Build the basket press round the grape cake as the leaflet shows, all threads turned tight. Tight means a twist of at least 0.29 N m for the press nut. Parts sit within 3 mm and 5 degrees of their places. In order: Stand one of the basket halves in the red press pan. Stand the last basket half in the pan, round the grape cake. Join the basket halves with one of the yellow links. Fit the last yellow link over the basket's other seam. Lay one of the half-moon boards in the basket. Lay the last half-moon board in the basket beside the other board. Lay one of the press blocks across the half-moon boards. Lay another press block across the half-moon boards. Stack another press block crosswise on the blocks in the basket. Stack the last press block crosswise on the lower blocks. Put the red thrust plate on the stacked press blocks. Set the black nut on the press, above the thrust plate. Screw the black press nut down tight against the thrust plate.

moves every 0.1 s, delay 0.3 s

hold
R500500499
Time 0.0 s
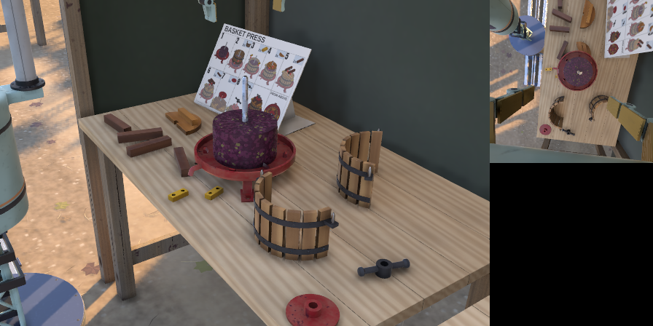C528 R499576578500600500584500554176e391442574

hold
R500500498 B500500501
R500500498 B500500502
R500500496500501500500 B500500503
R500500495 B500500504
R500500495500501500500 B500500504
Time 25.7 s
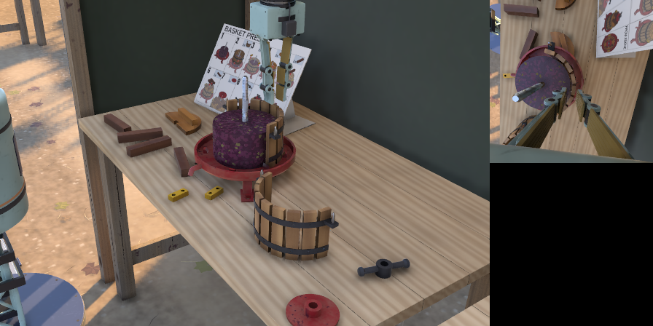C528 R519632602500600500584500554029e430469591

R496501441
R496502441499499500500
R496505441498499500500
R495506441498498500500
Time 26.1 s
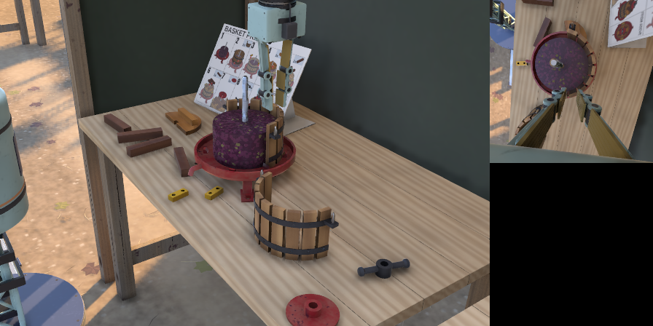C528 R517630578500600501582499557029e428468577

R496506442
R496507442498499500500
R496509441498499500500
R496510441498498500500
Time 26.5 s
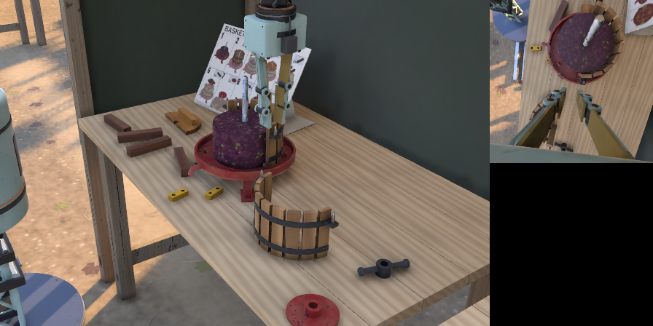C528 R515632554500600502581499558029e428469563

R496511442
R496513444499499500500
R496516447499499500500
R497519455498499500500
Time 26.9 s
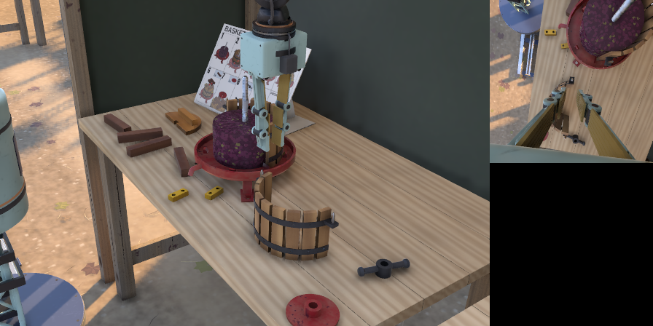C528 R513636529500600501580499560029e429472549

R499518468498499499500
R499517481
R500513491
R500507498
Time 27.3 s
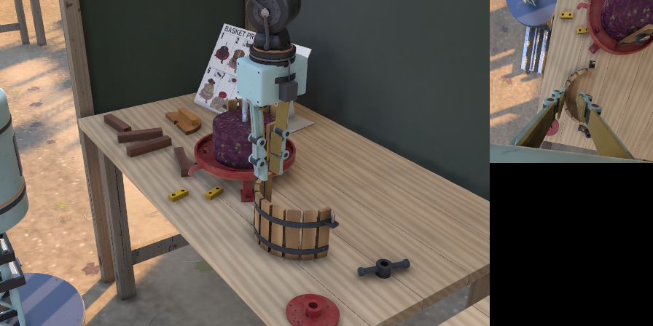C528 R511642509499600502579499561029e431478537

R500503500
hold
hold
hold
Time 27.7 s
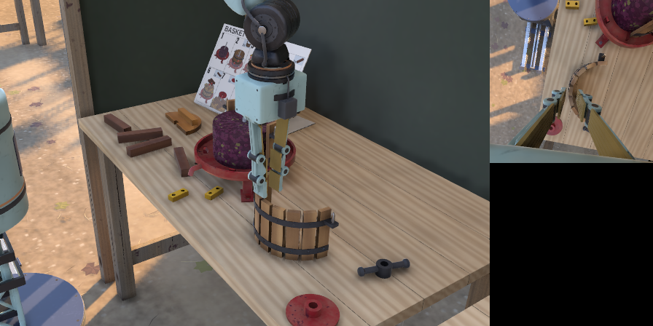C528 R511647505500600501579499561029e432480536

R500506500
R500514500
R499522500
R499523501
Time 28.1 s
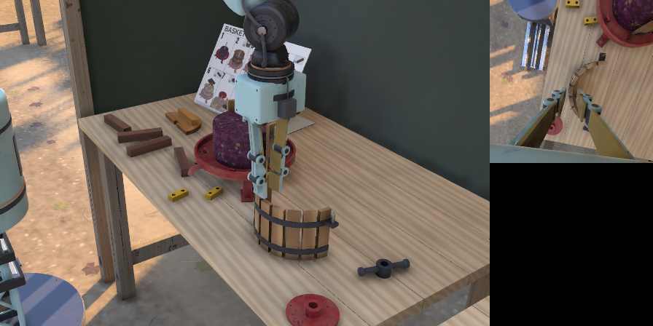C528 R511647505500600500579500561029e432480536

R500519500
R501514500
R500507500
R500502500
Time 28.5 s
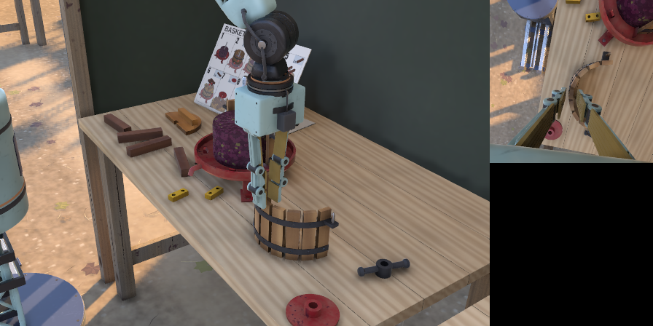C528 R510656506500600500579500561029e436485534

hold
hold
R500499500500500500471
hold
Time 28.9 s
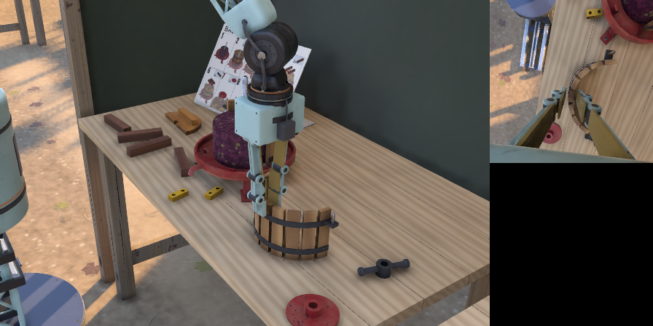C528 R510659506500600500579500561029e437486534

R500500500
hold
hold
hold
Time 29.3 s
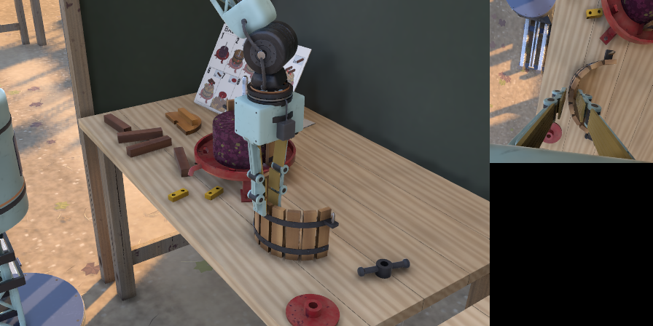C528 R510658506500600500579500561016e436486534

R500499500
R500491500
R500481501
R499465502
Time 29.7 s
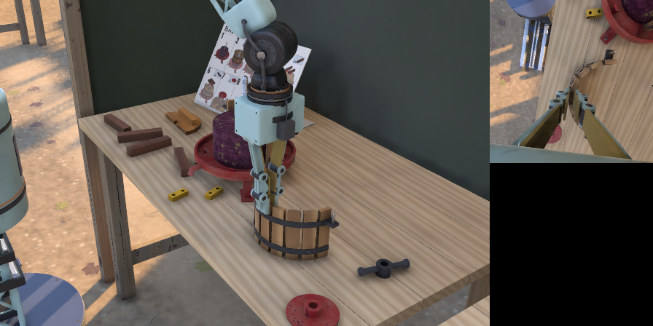C528 R510659505500600500579500561010e436486534

R498454504500501500500
R496446509
R493445514500501500500
R490449521500501500500
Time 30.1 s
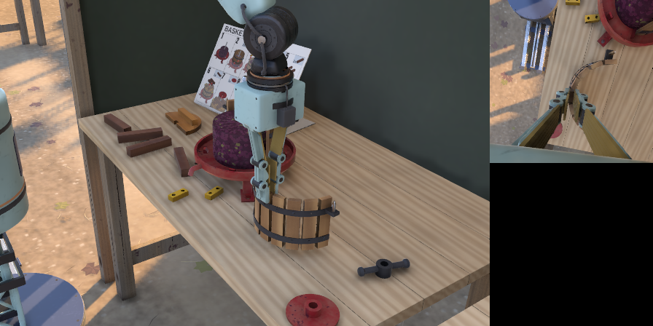C528 R510646506500600500579500561010e431479537

R487453527501502500500
R484459534
R482464538501501501500
R480471544501501501500
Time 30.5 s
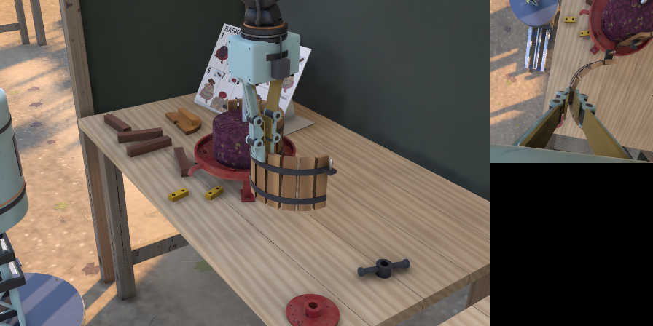C528 R506625514501600499580500560010e420465545

R478477547
R477483549501501501500
R476487550502502501500
R476491551
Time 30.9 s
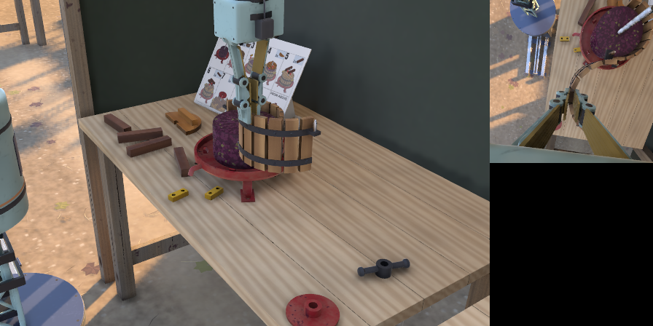C528 R498613532501600499581500558010e409454556

R476493551502501501500
R476496552
R475498552502501502500
R476501549502501501500
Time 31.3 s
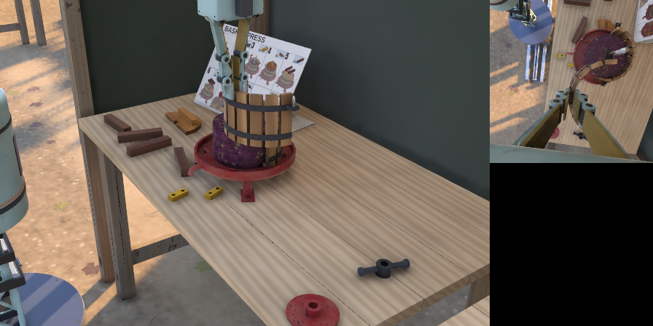C528 R489609552502600499583500556010e400446568

R478506545502501501500
R484510534
R490513523
R494513512
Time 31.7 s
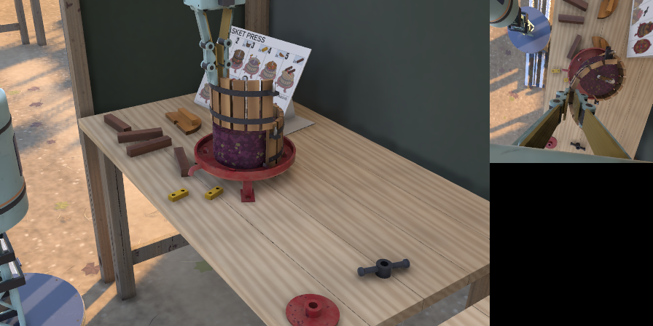C528 R479609573501600498583500555010e394442578

R498510505
hold
R500501500
hold
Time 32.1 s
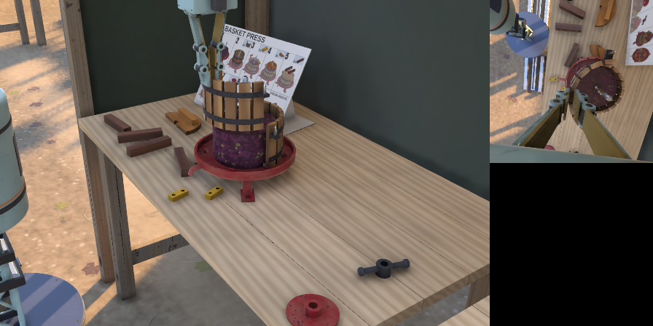C528 R477614579500600500583500555010e396444580

hold
R502507502
R504516504
R504529504
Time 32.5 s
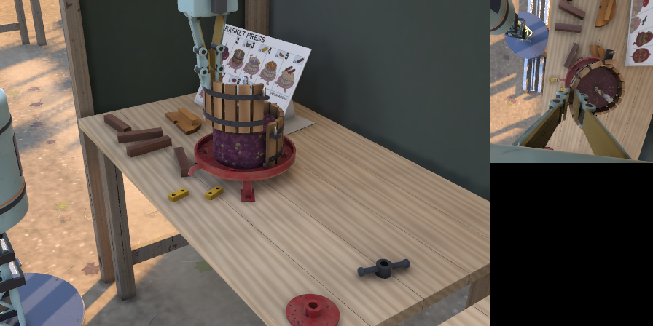C528 R477615579500600500584500555010e396444580

R502537502501501499500
R501541501
R500540500
R500533500
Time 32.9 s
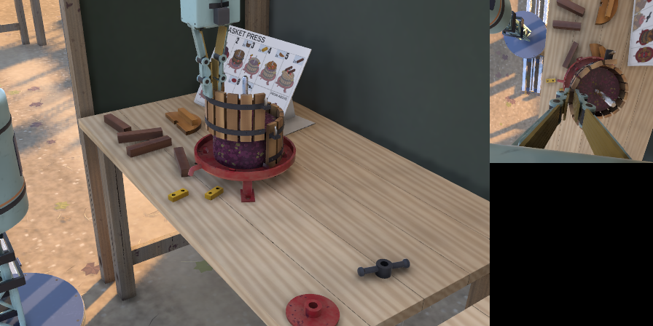C528 R478626581500600500584500555010e405449581

R500526500
R500517500
R500511500
R500504500
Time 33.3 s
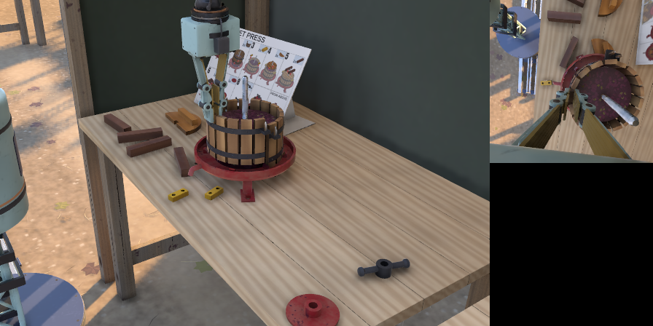C528 R478641580500600501584499554010e415456580

hold
hold
R500501500500500500512
hold
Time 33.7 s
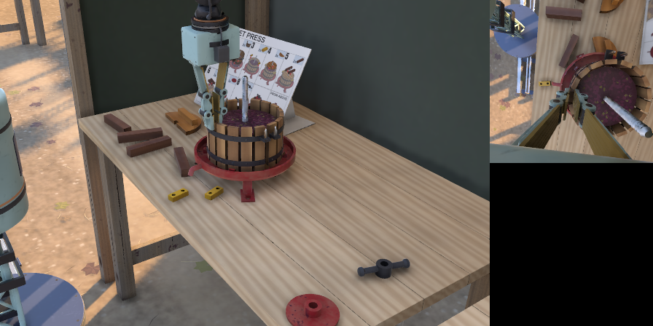C528 R478644581501600501584499554010e417458581

hold
hold
hold
hold
R500496500
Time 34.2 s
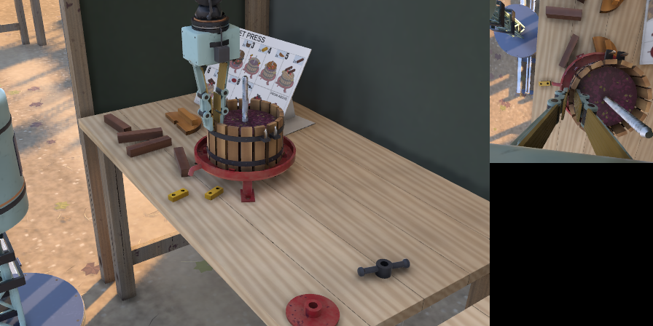C528 R478644581501600500584499554022e417458581

R500488500
R500478500
R500472499500501500500
R499471497501505500500
R499472494502510499500
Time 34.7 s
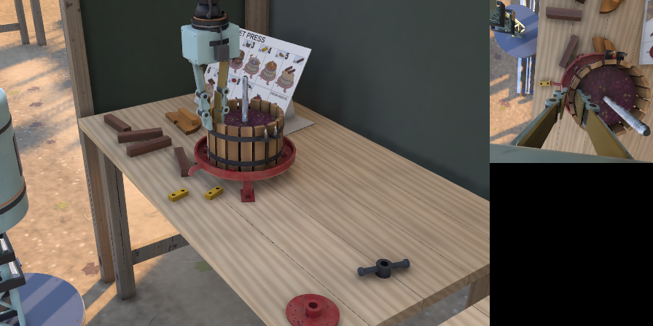C528 R478641580501600500584499554022e414455581

R497480489503514499500
R497492483503515499500
R496505478503516499500
R496514477503518499500
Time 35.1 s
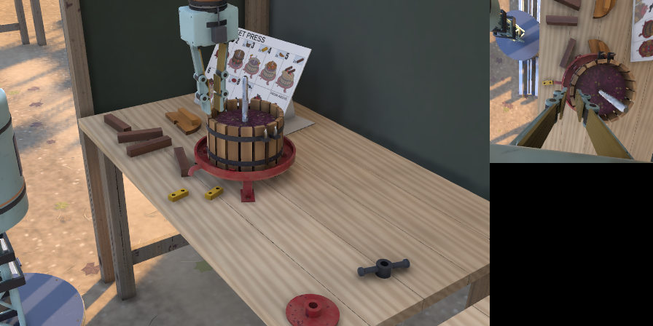C528 R478629579502600502589497546022e405449578

R495520478504519499500
R496524479504519499500
R496526481504518499513
R496527484504518499500
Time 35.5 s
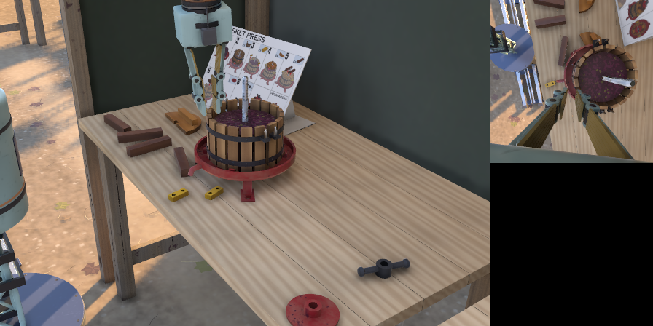C528 R476631570505600506597494523022e406450571

R497528487504519500500
R499528489504519500500
R499530491504518500500
R499531493505518500500
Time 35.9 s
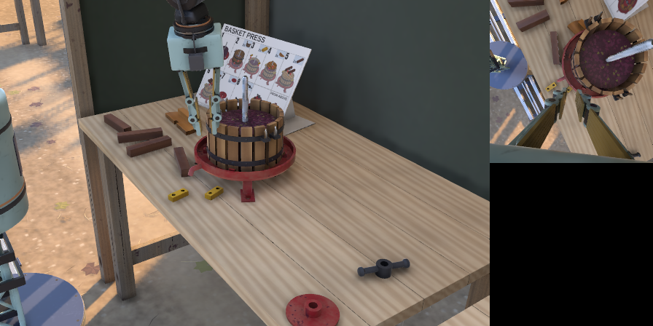C528 R474642563508599511600492495035e413456563

R500531495505518500500
R501530496505519500500
R501530498505518500500
R501529499505517500500
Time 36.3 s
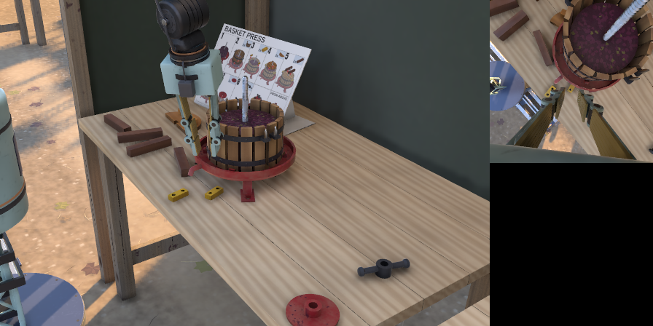C528 R474655559511598515595494469035e422464556

R501525500504514500500
R502521501503510500500
R502516501502506500500
R502512501
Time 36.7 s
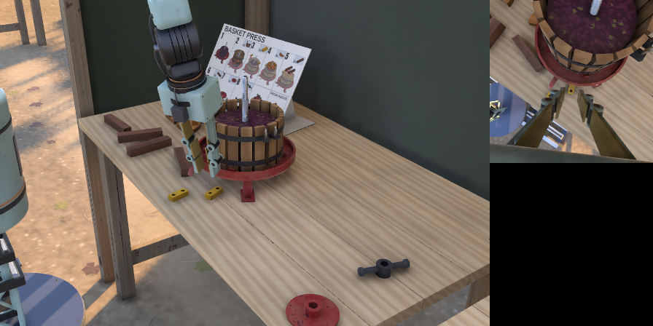C528 R474668559514597519584498446035e430473551

R500506501
R500502500
hold
hold
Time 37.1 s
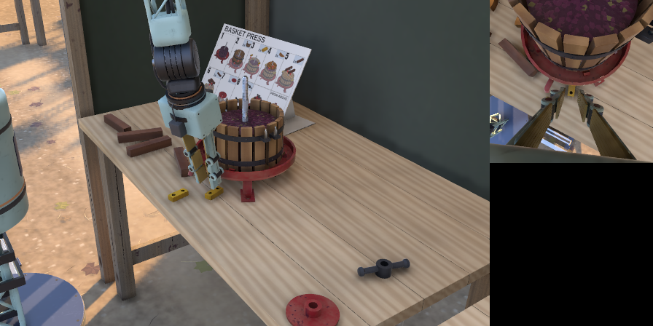C528 R474674559516597521580500439035e434478549

hold
R501505501
R503511502
R504517504
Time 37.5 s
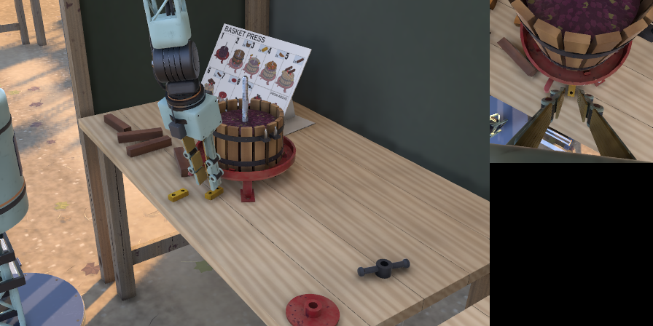C528 R474674559516597520580500439035e434478549

R503518504
R502516503
R502511502
R501505501
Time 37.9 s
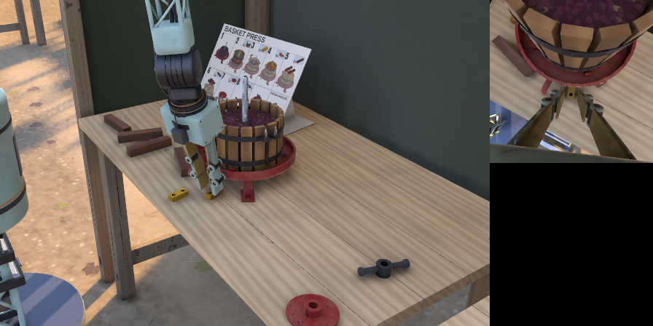C528 R476680560515597520580500440035e439483549

R501502501
hold
hold
hold
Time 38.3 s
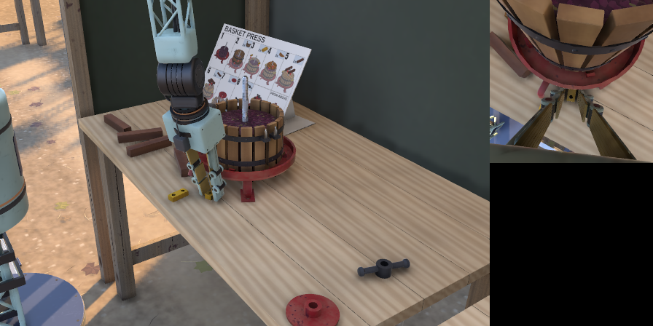C528 R476683561516597520580500440035e441486549

R500499499500500500465
hold
R500500500
hold
hold
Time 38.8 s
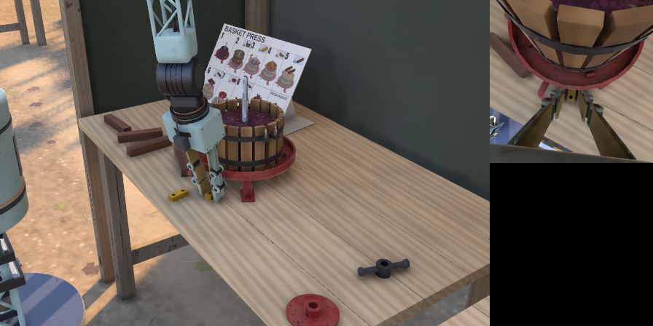C528 R476683561516597520580500440033e441486549

hold
R499500499
R497500493
R495500486
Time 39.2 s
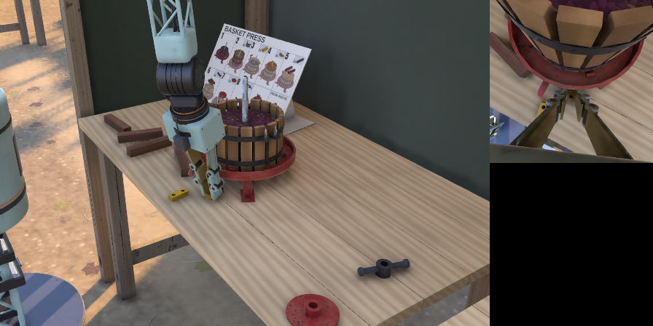C528 R476683561516597520580500439020e441486549

R493500479
R492500476
R492500476
R494500480
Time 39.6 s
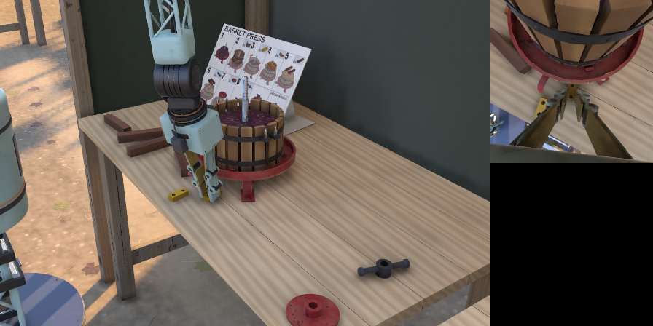C528 R474683556516597520580500440020e439486545

R496501487
R497501492
hold
hold
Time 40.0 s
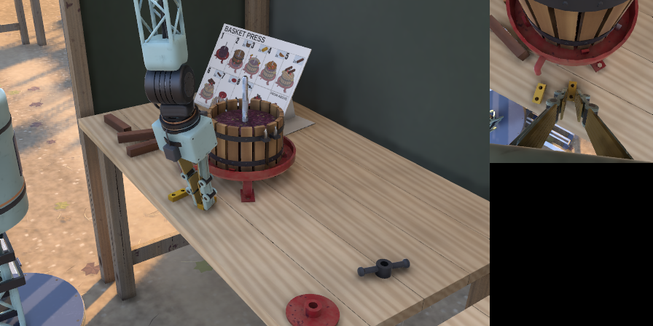C528 R472683548516596521580500440020e437486538

hold
R500500500500500500515
hold
hold
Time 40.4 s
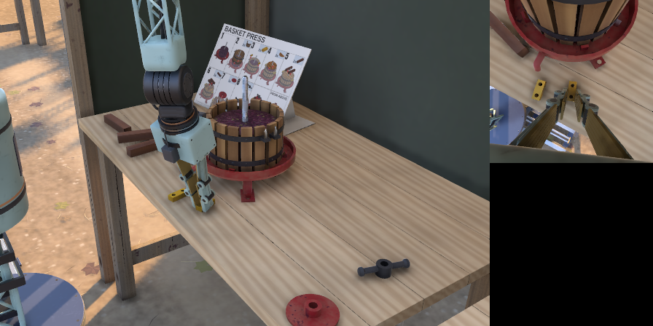C528 R471683547516597520580500440020e437486537

hold
hold
hold
R500496499
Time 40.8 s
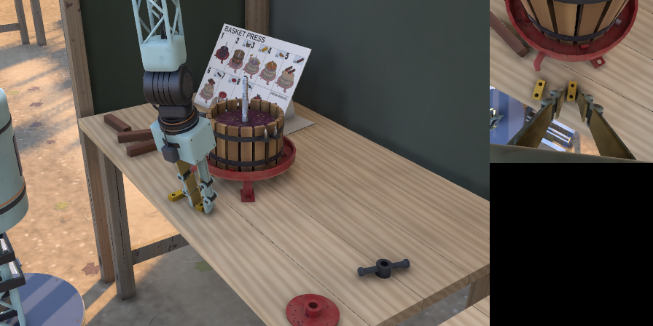C528 R471683547516597520580500440035e437486537

R498488497
R496480496500500500528
R496476495
R498479496500497500500
R498485498499492501500
R500491500498486502500
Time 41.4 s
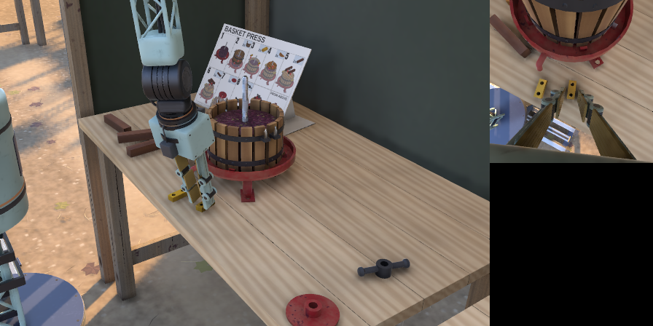C528 R470677545516597520580500439035e432479538

R500492501498483502500
R500492500498481502500
R501491500498481501500
R501492501499480501500
